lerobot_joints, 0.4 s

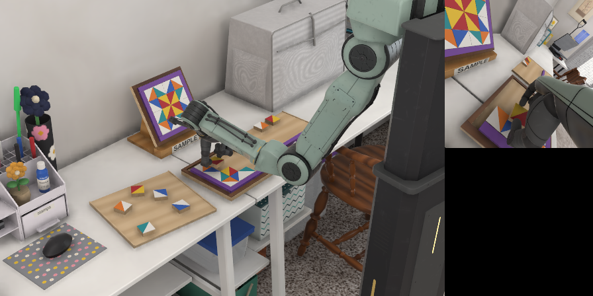R joints -20 18 87 -38 -105 86, 602 55 53, 0 1 -100, 24 -97 -1, 20, tips 23 29 129, 23 82 131, 8 54 76, -13 51 68. Torso joints 624. Base. Camera -896 1241 1283, 66 -54 -53, -63 -78 1
{"j1.pos": -19.6, "j2.pos": 18.0, "j3.pos": 86.8, "j4.pos": -37.8, "j5.pos": -104.8, "j6.pos": 85.7, "grip.pos": 17, "thumb_x.pos": 22.6, "thumb_y.pos": 29.2, "thumb_z.pos": 129.2, "index_x.pos": 23.0, "index_y.pos": 82.3, "index_z.pos": 131.0, "middle_x.pos": 8.3, "middle_y.pos": 54.3, "middle_z.pos": 76.1, "ring_x.pos": -13.4, "ring_y.pos": 51.4, "ring_z.pos": 67.6, "t1.pos": 623.8, "forward.pos": 0.0, "left.pos": 0.0, "turn_left.pos": 0.0}

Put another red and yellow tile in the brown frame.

{"j1.pos": -17.8, "j2.pos": 18.7, "j3.pos": 84.0, "j4.pos": -38.1, "j5.pos": -105.4, "j6.pos": 89.1, "grip.pos": 4, "thumb_x.pos": 22.8, "thumb_y.pos": 33.9, "thumb_z.pos": 127.0, "index_x.pos": 23.7, "index_y.pos": 77.9, "index_z.pos": 129.3, "middle_x.pos": 8.3, "middle_y.pos": 54.4, "middle_z.pos": 76.1, "ring_x.pos": -13.4, "ring_y.pos": 50.6, "ring_z.pos": 68.1, "t1.pos": 623.8, "forward.pos": -0.2, "left.pos": 0.0, "turn_left.pos": 0.0}
